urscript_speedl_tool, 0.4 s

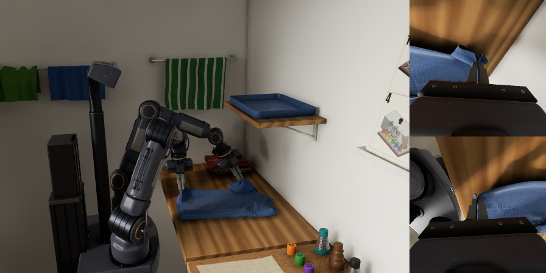R -110 669 1557, 6 100 -7, 98 -4 18, 3. L 154 656 1631, 49 87 -4, 78 -42 46, 3. Base. Camera 729, 0 27 96, 100 1 0

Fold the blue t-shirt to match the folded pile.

speedl(in_tool([-0.045, -0.003, -0.023, -0.04, 0.49, 0.02]), a=5) # right
rq_move(252) # right
speedl(in_tool([-0.092, -0.018, -0.024, -0.23, 0.47, 0.15]), a=5) # left
rq_move(253) # left
set_base([0.000, 0.000, 0.000])
